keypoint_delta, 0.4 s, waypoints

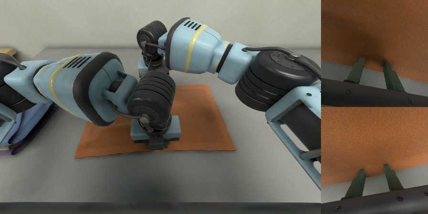R -25 358 397, -1 100 8, -100 -1 -6, 41. L -10 359 139, 1 100 0, 100 -1 7, 42. Base. Head 0 52. Camera 374, 0 78 62, 100 0 0

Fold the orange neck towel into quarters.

R500503501492500498508500499 L500504501492500498508500499 E500500
